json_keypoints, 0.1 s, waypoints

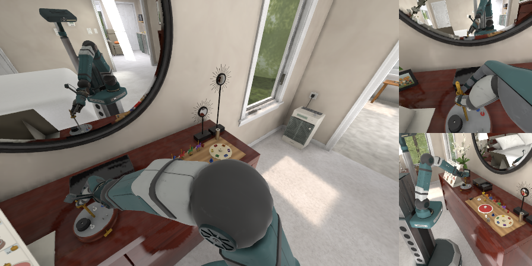R 300 597 172, -26 71 -66, 94 34 0, 3, tips 16 33 124, 16 58 126, 7 45 63. Base. Camera 27 174 675, 80 0 -60, 0 -100 0
{"arm": {"points": [330.3, 511.9, 250.9, 288.6, 592.9, 171.9, 310.6, 600.8, 171.9], "thumb": [15.7, 33.1, 124.3], "index": [15.7, 58.2, 125.5], "middle": [6.7, 44.7, 62.5]}, "base": [0.0, 0.0, 0.000]}

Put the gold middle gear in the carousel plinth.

{"arm": {"points": [329.9, 511.1, 213.6, 290.1, 592.8, 134.6, 309.0, 599.5, 134.6], "thumb": [17.2, 43.9, 121.3], "index": [17.0, 48.1, 122.3]}, "base": [0.3, 0.0, 0.001]}
